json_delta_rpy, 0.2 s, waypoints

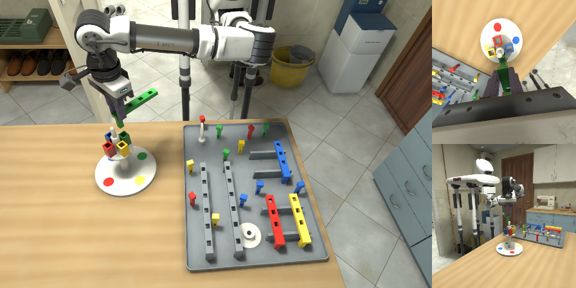R 649 -337 238, 0 -1 -100, -72 -70 1, 21. Base. Camera 1188 -162 761, -62 10 -78, 10 99 5

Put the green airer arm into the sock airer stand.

{"arm": {"position": {"x": -0.8, "y": -0.5, "z": -8.0}, "rotation": {"roll": -0.2, "pitch": 0.0, "yaw": 0.1}, "grip": 0.00}, "base": {"forward": 0.0, "left": -0.1, "turn_left": 0.0}}
